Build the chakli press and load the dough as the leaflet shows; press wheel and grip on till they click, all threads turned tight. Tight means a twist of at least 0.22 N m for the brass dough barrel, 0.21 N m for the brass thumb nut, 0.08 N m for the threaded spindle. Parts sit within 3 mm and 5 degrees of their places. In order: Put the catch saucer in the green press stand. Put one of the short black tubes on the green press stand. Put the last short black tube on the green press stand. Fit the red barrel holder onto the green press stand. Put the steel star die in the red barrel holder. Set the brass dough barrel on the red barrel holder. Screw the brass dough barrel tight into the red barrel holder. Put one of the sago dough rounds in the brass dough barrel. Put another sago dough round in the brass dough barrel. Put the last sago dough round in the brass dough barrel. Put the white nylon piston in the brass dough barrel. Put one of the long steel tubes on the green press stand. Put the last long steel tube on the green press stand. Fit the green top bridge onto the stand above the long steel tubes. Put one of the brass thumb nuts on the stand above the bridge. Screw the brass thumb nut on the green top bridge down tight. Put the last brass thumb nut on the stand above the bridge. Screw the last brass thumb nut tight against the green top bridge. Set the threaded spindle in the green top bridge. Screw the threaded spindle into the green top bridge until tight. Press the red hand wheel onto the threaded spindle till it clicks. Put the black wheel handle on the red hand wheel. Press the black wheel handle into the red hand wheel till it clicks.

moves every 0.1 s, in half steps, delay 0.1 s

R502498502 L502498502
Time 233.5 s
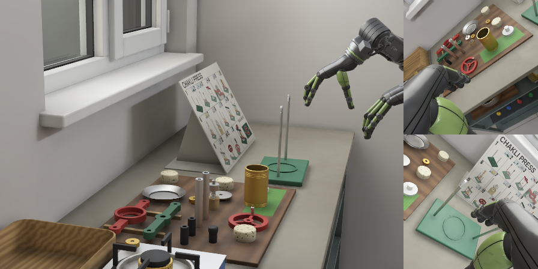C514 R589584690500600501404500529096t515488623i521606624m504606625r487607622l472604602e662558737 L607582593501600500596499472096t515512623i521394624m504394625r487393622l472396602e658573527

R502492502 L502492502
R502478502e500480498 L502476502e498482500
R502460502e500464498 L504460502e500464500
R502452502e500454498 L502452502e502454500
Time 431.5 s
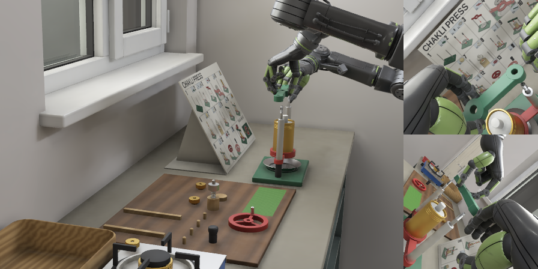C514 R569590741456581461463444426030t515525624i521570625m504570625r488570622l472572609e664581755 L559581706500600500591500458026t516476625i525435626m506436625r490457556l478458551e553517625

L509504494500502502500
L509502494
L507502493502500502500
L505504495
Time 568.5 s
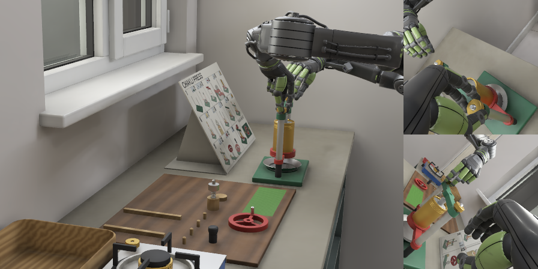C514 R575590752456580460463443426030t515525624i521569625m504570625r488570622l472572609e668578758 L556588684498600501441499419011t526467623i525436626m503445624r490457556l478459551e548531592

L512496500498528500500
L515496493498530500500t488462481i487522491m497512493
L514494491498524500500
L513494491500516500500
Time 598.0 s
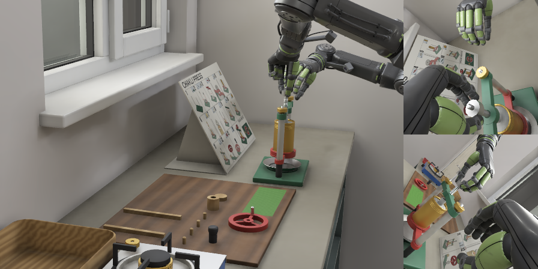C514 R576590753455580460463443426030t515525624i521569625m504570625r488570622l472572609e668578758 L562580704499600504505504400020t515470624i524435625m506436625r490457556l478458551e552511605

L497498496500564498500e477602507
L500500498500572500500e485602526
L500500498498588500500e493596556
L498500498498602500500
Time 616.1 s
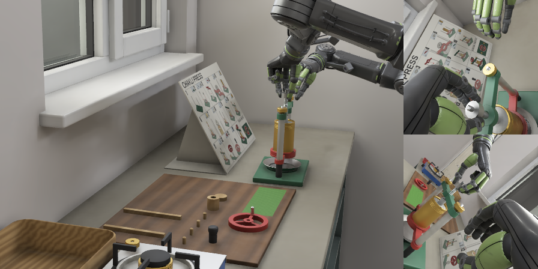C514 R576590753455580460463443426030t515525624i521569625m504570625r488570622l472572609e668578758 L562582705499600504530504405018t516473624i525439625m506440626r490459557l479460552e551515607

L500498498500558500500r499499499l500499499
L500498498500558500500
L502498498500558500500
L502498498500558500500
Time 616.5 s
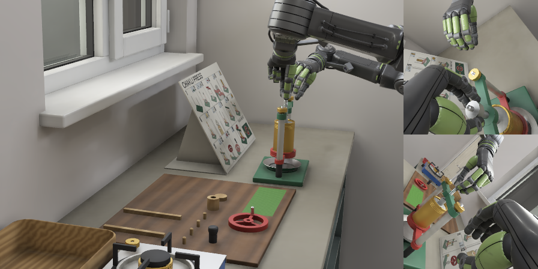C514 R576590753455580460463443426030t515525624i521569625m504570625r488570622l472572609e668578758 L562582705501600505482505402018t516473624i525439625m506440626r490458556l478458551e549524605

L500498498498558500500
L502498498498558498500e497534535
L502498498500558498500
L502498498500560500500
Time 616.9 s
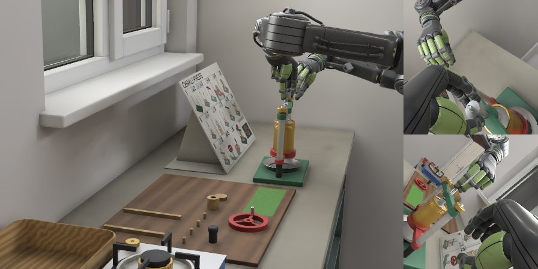C514 R576590753455580460463443426030t515525624i521569625m504570625r488570622l472572609e668578758 L562583705503600504443505418018t516473624i525439625m506440626r490458556l478458551e548532611

L501498496498560500500t499475492r500499500
L501498496498558500500
L501498496498558500500e512506561
L501498496498558500500
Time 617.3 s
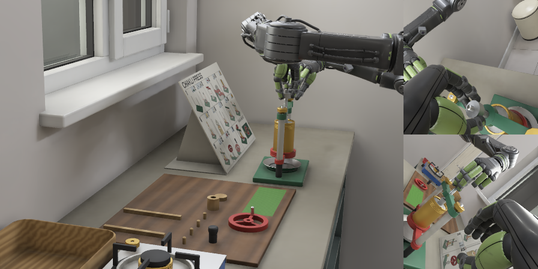C514 R576590753455580460463443426030t515525624i521569625m504570625r488570622l472572609e668578758 L562583705504600503417505445018t518472624i525439626m506440626r490457556l478458551e548536619

L501498496500492500500t496475491m500512494
hold
hold
L500498498
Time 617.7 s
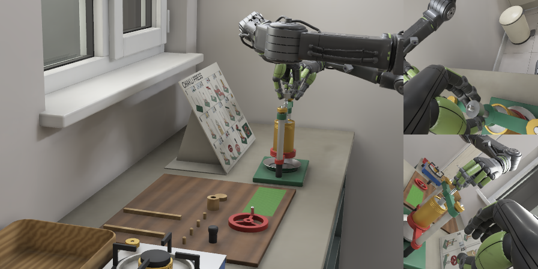C514 R576590752455580460464443426030t515525624i521569625m504570625r488570622l472572609e668578758 L562583705504600504413505451018t516472624i525439626m507439626r490457556l478458551e549536621

hold
Lt498473490i496516494m498515493
L502498498500502500500t498469488i496518493m498517492
Lt499468487i496519493
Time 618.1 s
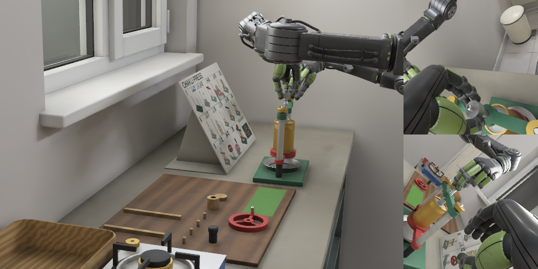C514 R576590753455580460463443426030t515525624i521569625m504570625r488570622l472572609e668578758 L562583705504600503413505451018t516472624i524438626m506440626r490457556l478458551e549536621

L502498500500502500500t499468487
hold
L502498500498502500500
L502498500498504500500
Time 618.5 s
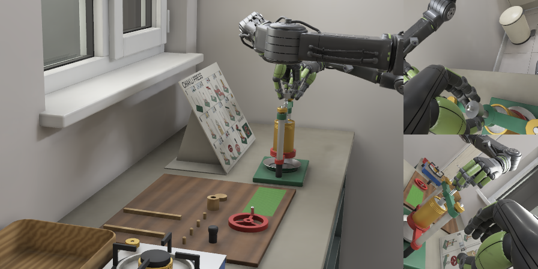C514 R576590752456580460463443426030t515525624i521569625m504570625r488570622l472572609e668578758 L562583705504600504412505452018t516472624i524439626m505440626r490457556l478458551e549536621

L502498500500512500500
L502498500500522500500
L502498500498526500500
L502498498498526498500t496468487i497519492
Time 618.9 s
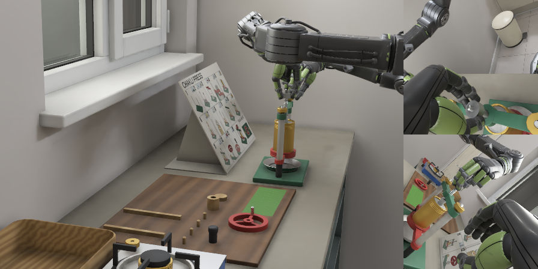C514 R576590752456580460463443426030t515525624i521569625m504570625r488570622l472572609e668578758 L562583705504600504408505462018t518472624i524438626m505441625r490457556l478458551e549537624

L504498497498520498500
L504498497498514500500
L501498496500498500500
Lt492468486
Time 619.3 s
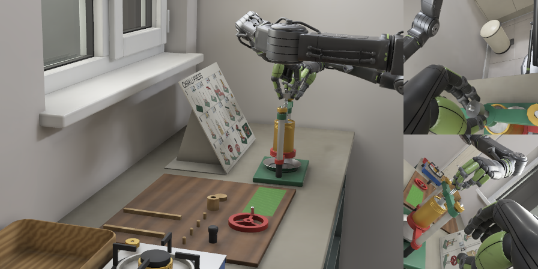C514 R576590753456580460464443426030t515525624i521569625m504570625r488570622l472572609e668578758 L562583705505600502404505472017t520472624i524438626m505442625r490457556l478458551e551537629

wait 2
Lt491468486
Lt495477492i498514495m500510495
L502498498t498493499i499504499m500503499
Lt500501500i500499500m500499500
L502498498500504500500t500503500i500497500m500497500
L502492498t499505500i500494500m500493500
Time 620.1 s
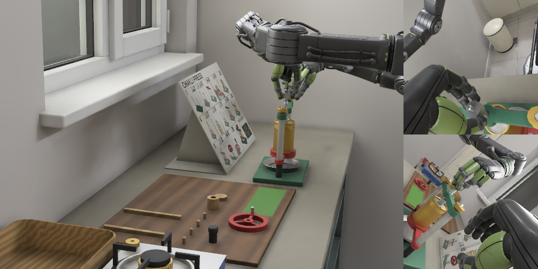C514 R576590753455580460463443426030t515525624i521569625m504570625r488570622l472572609e668578758 L562582705505600502405506469021t520474625i524437626m505440626r490457556l478458551e550537628

L502476498500500500500t497517499i500481499m500478499r500500503l500501501
L502462489500492502500t496527499i499472499m501469499r500503506l501502505
L509472464500476500500t497532499i500467499m501465500r500501504l500501504
L514492438500460500500t498523499m501473500r500502506l500501503e480492400
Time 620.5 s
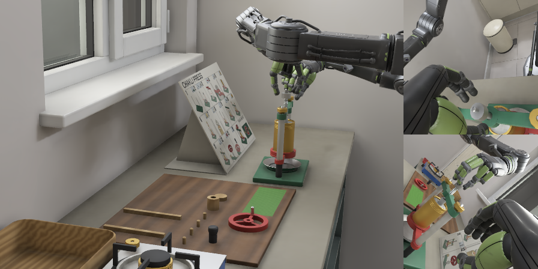C514 R576590753456580460464443426030t515525624i521569625m504570625r488570622l472572609e668578758 L562578705505600502405505468055t517489624i524419626m505420625r490458559l478460553e550536627

L517512415500448500500i500489499r500501505l501502503e485494364
L521522402500440500500i500495499m501495499r500502503l501501503
L523528400500438498500r500500502
L521526402500438498500l500500501
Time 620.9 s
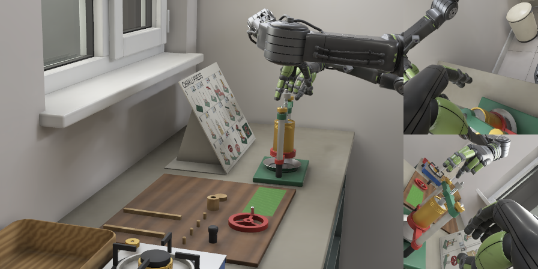C514 R576590752456580460463443427030t515525624i521569625m504570625r488570622l472572609e668579758 L565580688503600503423504436096t515512623i524396625m506394625r490460565l479462557e547534600

L514528405498438498500l500500501
L506528407498436498500l500500501
L496528409498436498500
L488528409500438498500
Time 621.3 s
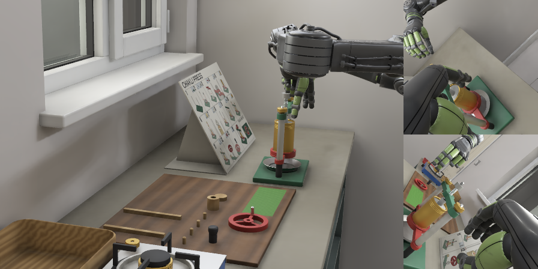C514 R576590752456580460463443426030t515525624i521569625m504570625r488570622l472572609e668579758 L568586668502600503461504408096t515512623i524394624m507394625r490460566l478461559e555536570

L476528411500438498500
L466530415498436498500
L457530417496436499500
L451530418498438500500
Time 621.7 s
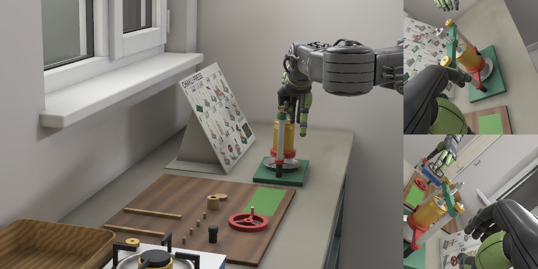C514 R576590752456580460463443426030t515525624i521569625m504570625r488570622l472572609e667579758 L563593649501600504508504400096t515512623i524394624m507394625r490460566l478461559e571540548

L446530417498438500500
L446528417498438500500
Re500500498 L447528419498438500500e553510469
L447530419498436500500e546514476
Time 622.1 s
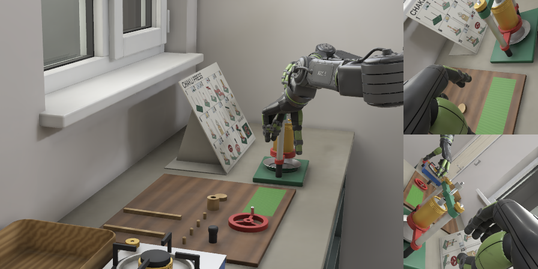C514 R576590752456580460463443426030t515525624i521569625m504570625r488570622l472572609e667578758 L551600631500600503552502415096t515512623i524394624m507394625r490460566l478461559e586542536

L445528419498436500500
L447530419498436498500
L447532421498438498500
L450540424498442500500
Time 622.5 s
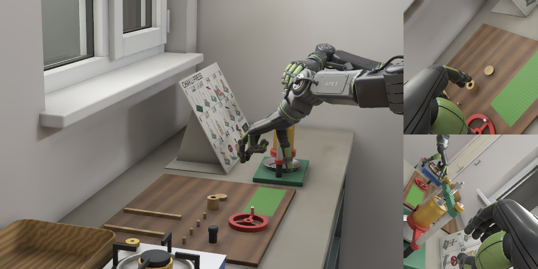C514 R576590752456580460463443426030t515525624i521569625m504570625r488570622l472572609e667578758 L539607613500600502586501448096t515512623i524394624m507394625r490460566l478461559e594544532

L461554440498454500500
L476562460498468500500e482508510
L488558480498482500500e478506511
L496542493
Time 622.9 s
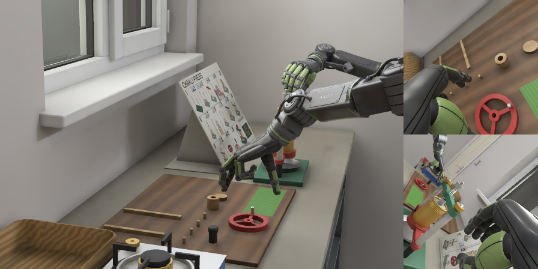C514 R576590752456580460463443426030t515525624i521569625m504570625r488570622l472572609e667578758 L530618600500600500598500481096t515512623i524394624m507394625r490460566l478461559e593544533

L502520500
hold
hold
hold
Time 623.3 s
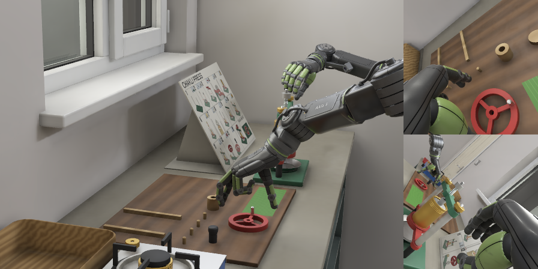C514 R576590752456580460463443426030t515525624i521569625m504570625r488570622l472572609e667578758 L529625599500600500599500484096t515512623i524394624m507394625r490460566l478461559e590545534

hold
hold
L503496504
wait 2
L502498502
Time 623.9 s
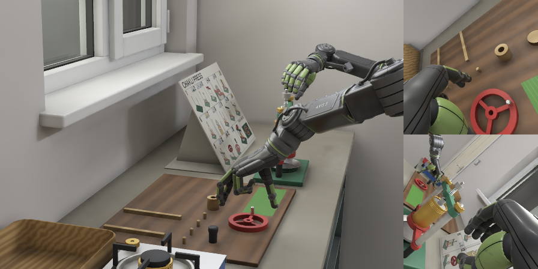C514 R576590752456580460463443426030t515525624i521569625m504570625r488570622l472572609e667578758 L529624599500600500599500484096t515512623i524394624m507394625r490460566l478461559e590545534

L503506504
L504516507500500502500
L504524509
L504528509e468490515
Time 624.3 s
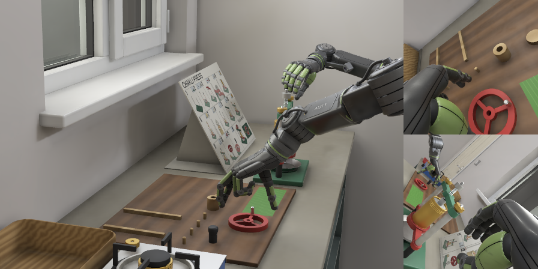C514 R576590752456580460463443426030t515525624i521569625m504570625r488570622l472572609e667578758 L530626600500600500599500484096t515512623i524394624m507394625r490460566l478461559e588544535

L503530505e471490518
L504530501
L502522500
L504516499
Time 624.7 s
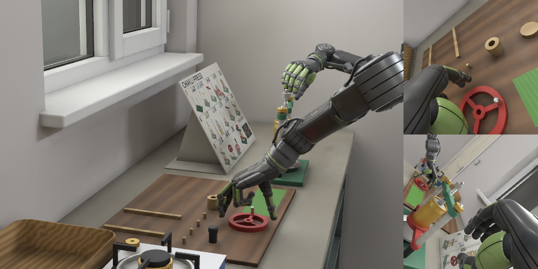C514 R576590752456580460463443426030t515525624i521569625m504570625r488570622l472572609e667578758 L530633601499600500599501484096t515512623i524394624m507394625r490460566l478461559e582543539

L502506502
hold
hold
hold
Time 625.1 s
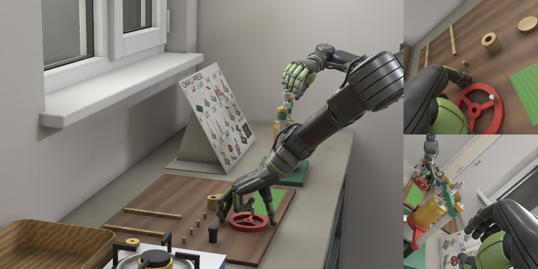C514 R576590752456580460463443426030t515525624i521569625m504570625r488570622l472572609e667578758 L530636601500600500599500484096t515512623i524394624m507394625r490460566l478461559e581543540

Lt500491501i500505501m500506500
hold
Lt500492501i500507501m500506501
Lt499494500i500506500m500506500
Lt500494500m500505500
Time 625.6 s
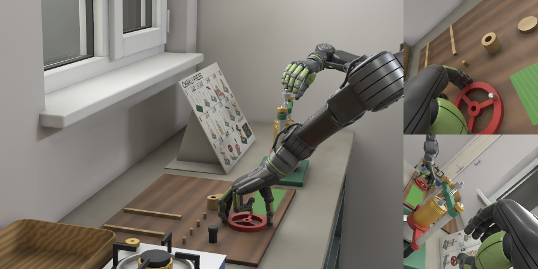C514 R576590752456580460463443426030t515525624i521569625m504570625r488570622l472572609e667578758 L530636601500600500599500484088t515503624i524400625m506401625r490460566l478461559e581543540

Lt500499500i500499500m500505500
Lt500486501i499507501m500505500r500500499
Lt501471500i499515502m500512500r500500497l501499498
Lt502459497i499520502m500518499
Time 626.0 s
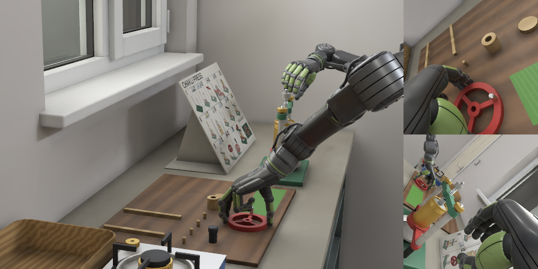C514 R576590752456580460463443426030t515525624i521569625m504570625r488570622l472572609e667578758 L530636601500600500599500484085t515502624i524402625m506403625r490460566l478461559e581543540

Lm500519499r500500497l501499497
L502490500t502460496i498521501m500520498r500500497
L502478500l500500498
L502460500m500521499r500500497l500500498
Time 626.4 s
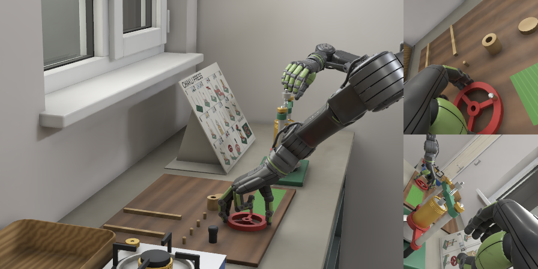C514 R576590752456580460463443426030t515525624i521569625m504570625r488570622l472572609e667578758 L530635601500600500599500484082t515500624i525403625m506403625r490460562l479460556e581543539

L502440500
L506422507r500499497l500499498
L510410520
L518412547r500499498l500499498
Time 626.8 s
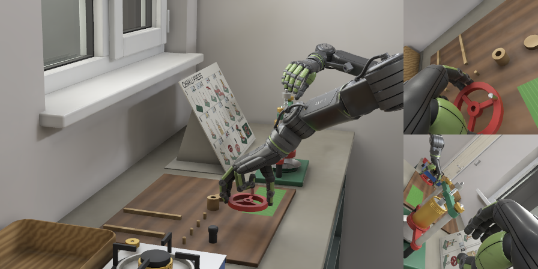C514 R576590752456580460463443426030t515525624i521569625m504570625r488570622l472572609e667578758 L530621602499600500599501484082t515500624i525403625m506403625r490459559l478460553e587542535

L526422580500498500500
L531432602r500499498l500499498
L534436609
L536438609
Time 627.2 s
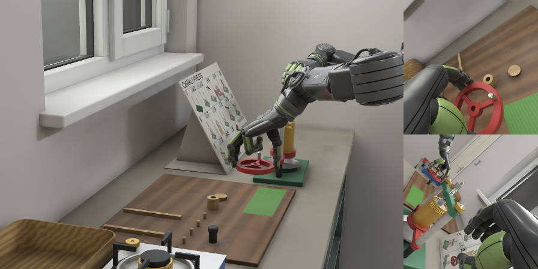C514 R576590752456580460463443426030t515525624i521569625m504570625r488570622l472572609e667578758 L535605619499600500599501485082t515500624i525403625m506403625r490458557l478458551e580542540

L536438609
L536438607
L536438607502500500500
L536438607e437464623
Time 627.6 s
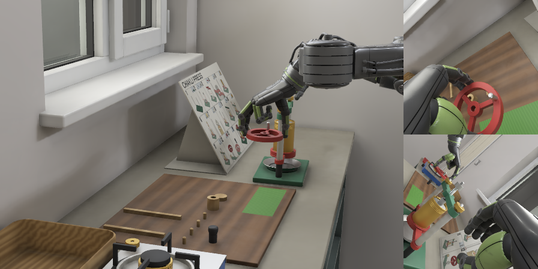C514 R576590752456580460463443426030t515525624i521569625m504570625r488570622l472572609e667578758 L543592643499600500599501485082t515500624i525403625m506403625r490458556l478458551e561538559

L536438607e450454628
L536436607500498500500
L536436607
L536438607
